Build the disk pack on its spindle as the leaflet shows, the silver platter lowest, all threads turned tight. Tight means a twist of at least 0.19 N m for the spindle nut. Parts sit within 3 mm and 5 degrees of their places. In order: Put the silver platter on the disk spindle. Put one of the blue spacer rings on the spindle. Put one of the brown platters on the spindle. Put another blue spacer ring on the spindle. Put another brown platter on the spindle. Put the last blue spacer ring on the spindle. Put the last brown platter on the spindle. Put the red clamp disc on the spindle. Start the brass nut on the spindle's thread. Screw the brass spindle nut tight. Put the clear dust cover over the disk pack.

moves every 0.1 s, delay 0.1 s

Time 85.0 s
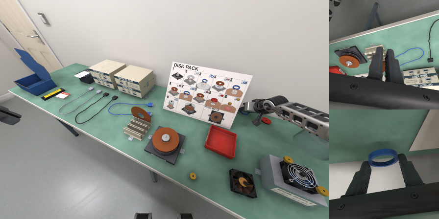C546 R626618366513580559402500521049e620552264 L399559298525595516446500584007e372528221 E500546

R500444500
R500444500
R500444500
R500443500
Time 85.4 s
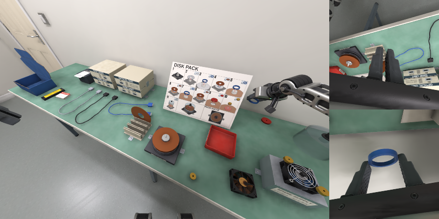C546 R626594365513580559402500521049e624544261 L399559298525595516446500584007e372528221 E500546

R499444500
R495445499
R489447498
R475456494
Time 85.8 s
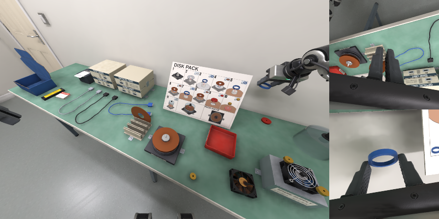C546 R625570365513580559402500521049e625537262 L399559298525595516446500584007e372528221 E500546

R462467489
R453482486
R448493485
R446499485
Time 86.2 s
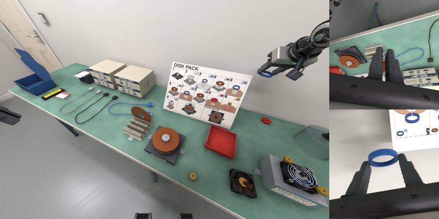C546 R611556361513580559402500521049e625534263 L399559298525595516446500584007e372528221 E500546

R445500485
R446501484
R446501483
R446500482e488499520
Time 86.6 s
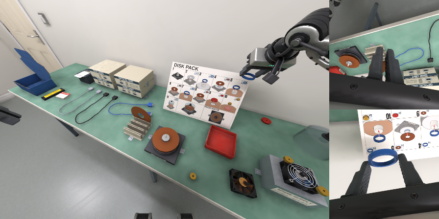C546 R587555354513580559402500521049e622535268 L399559298525595516446500584007e372528221 E500546

R447500482
R447500481
R447500480
R448501478
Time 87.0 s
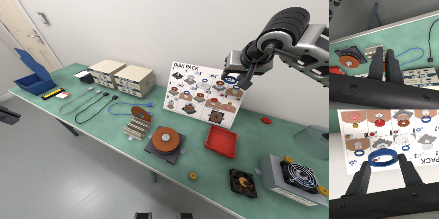C546 R565555346513580559402500521049e615535278 L399558298525595516446500584007e372528221 E500546

R449500477e472496528
R449500476e470482527
R449500476e467472526 Le500500499
R449500475e463467524
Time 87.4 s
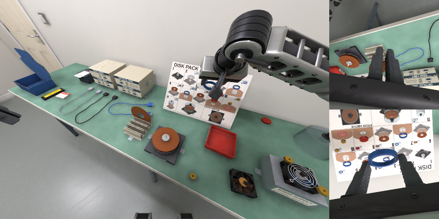C546 R543555337513580559402500521049e603532290 L399558298525595516446500584007e372528221 E500546

R449501475e460464521
R449502475e454464518
R451506476e451465513
R455517478e452471509
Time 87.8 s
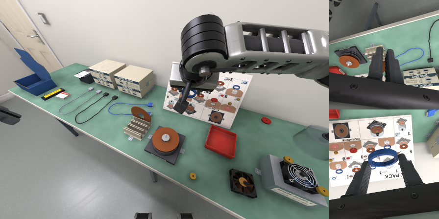C546 R521556326513580559402500521049e585517299 L399559298525595516446500584007e372528221 E500546

R463531482e456486507
R476544488e467506507
R488552494e482524508
R496555498e490530507
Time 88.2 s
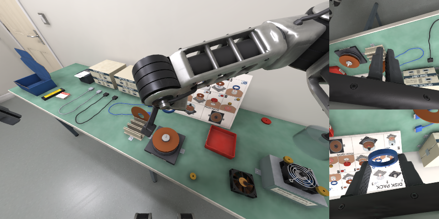C546 R505568319513580559402501521049e567511303 L399559298525595516446500584007e373528221 E500546

R499556500e491531505
R500556500e493531504
R500554499e492532503
R501545499e493529500
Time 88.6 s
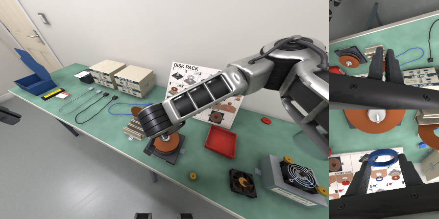C546 R504592318513580559402500521049e563525305 L399559298525595516446500584007e373528221 E500546

R500536500e496522500
R500528500
R500523500
R500513500
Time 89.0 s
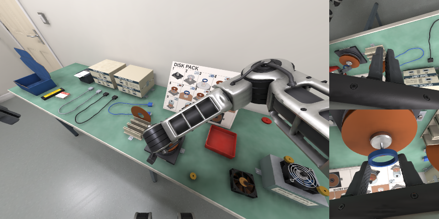C546 R504608318513580559402500521049e560534305 L399558298525595516446500584007e372528222 E500546

hold
hold
hold
R500501500
R499503499
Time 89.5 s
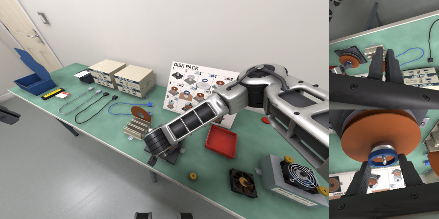C546 R504611318513580559402500521049e559536305 L399558298525595516446500584007e372528222 E500546

R498504499
R499505500
R500505500
R500505500
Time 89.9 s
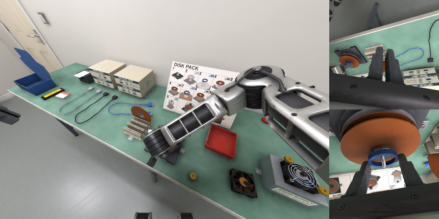C546 R504613318513580559402500521049e559537305 L399558298525595516446500584007e372528222 E500546

R500506500
R500506499
R500504499
hold
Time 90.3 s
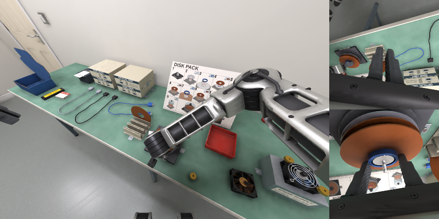C546 R504615318513580559402500521049e558538305 L399558298525595516446500584007e372528222 E500546

R499501499
hold
hold
R500500500500500500500
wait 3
R500500500500500500515 L509505510500504501500
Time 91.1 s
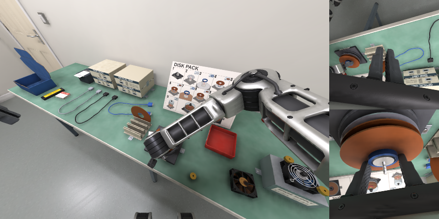C546 R504615318513580559402500521049e558539305 L399558298525595516446500584007e372528222 E500546

R500498500 L519511521500509503500
R500486500 L527516530499512505500
R502472501 L530518534499514505512
R510464505499501501500 L531519536499515505500
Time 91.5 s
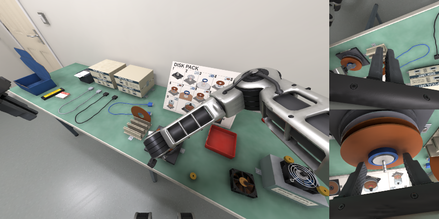C546 R504613318513580559402500521064e558537305 L406562305523596513456498590007e372528232 E500546

R520464510498502501500 L531519536500515505500
R531469516496503501500 L532519536500515505500
R539474520495504502500 L531519536500515505500
R543477521495505502500 L531519537500514505500e520502550
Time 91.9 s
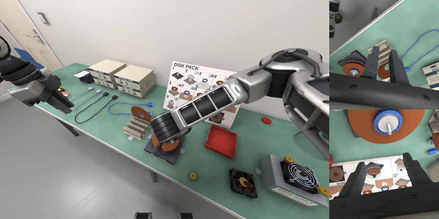C546 R512599322513582556403500523064e570526305 L419570321518598507477497597019e375528254 E500546

R544477520495505502500 L531519536500514505500e524501548
R545476518495504501500 L531518536500515505500
R546476515495504501500 L531519536500515506500
R546476510495505502500 L531519536500515506500
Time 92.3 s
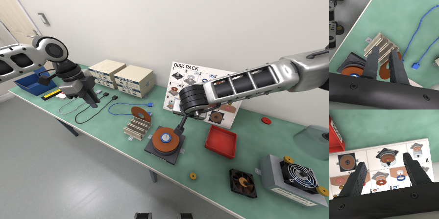C546 R530589330514586549405499530064e591519297 L432579336512599503499497600019e386530275 E500546

R547476505495505502500 L530518536500515505500
R547476499495505502500 L530518536500514505500
R547476495495505501500 L528517534500513505500
R547476490495505501500 L523514527500511504500
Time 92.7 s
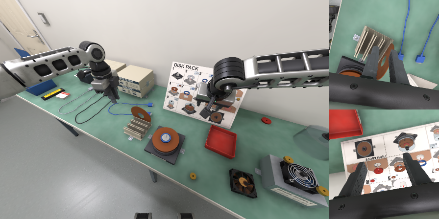C546 R550579333515590542407498536064e608515284 L446587351504600500521499598019e402532292 E500546

R547477486495504501500 L515509519500508502500
R546478482495504502500 L507504510501504501500
R545478481495504502500
R545478480495505501500
